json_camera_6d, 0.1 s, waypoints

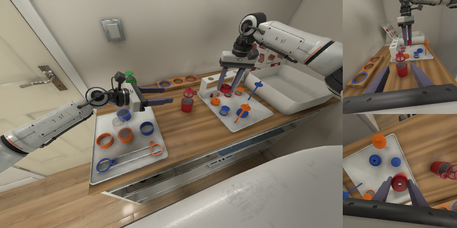R 275 -133 582, 0 66 75, -99 -13 11, 52. L -25 -86 511, 83 -14 54, 48 66 -58, 70. Base. Head -20 49. Camera 1342, 0 -66 -75
{"right": {"position": [0.275, -0.133, 0.582], "rotation": [-0.172, 0.738, -0.653, -0.985, -0.128, 0.115], "gripper": 0.052}, "left": {"position": [-0.025, -0.086, 0.511], "rotation": [0.277, -0.742, -0.610, 0.485, 0.656, -0.578], "gripper": 0.070}, "base": [0.000, 0.000, 0.000], "head": [-0.351, 0.849]}

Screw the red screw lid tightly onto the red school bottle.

{"right": {"position": [0.181, -0.150, 0.545], "rotation": [0.190, 0.737, -0.648, -0.982, 0.146, -0.122], "gripper": 0.046}, "left": {"position": [0.043, -0.077, 0.566], "rotation": [0.288, -0.776, -0.561, 0.590, 0.605, -0.534], "gripper": 0.071}, "base": [0.000, 0.000, -0.001], "head": [-0.349, 0.846]}
